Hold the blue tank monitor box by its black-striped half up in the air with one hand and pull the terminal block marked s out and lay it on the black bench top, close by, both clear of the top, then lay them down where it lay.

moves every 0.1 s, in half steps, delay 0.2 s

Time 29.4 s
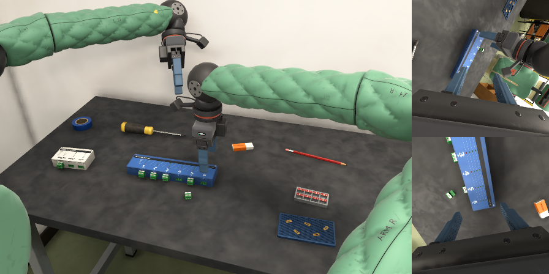C534 R500636432500600500523500597080e591561345 L482607470509571430510429430055e379566426

hold
R498496498
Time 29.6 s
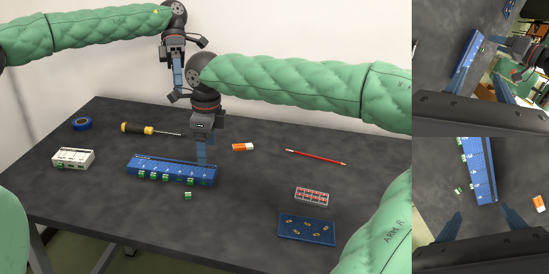C534 R500632430500600500523500597080e591560344 L482607470509571430510429430055e379566426

hold
hold
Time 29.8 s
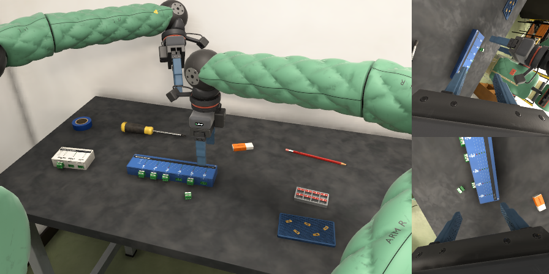C534 R500631430500600500523500597080e591560344 L482608470509571430510429430055e379566426

hold
hold
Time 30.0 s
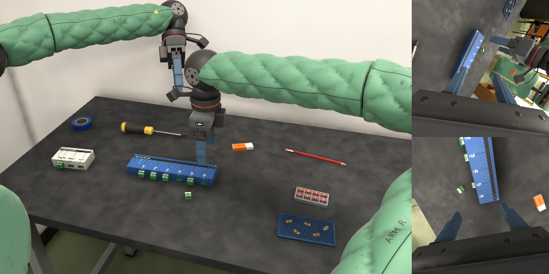C534 R500631430500600500523500597080e591560344 L482608470509571430510429430055e379566426

hold
hold
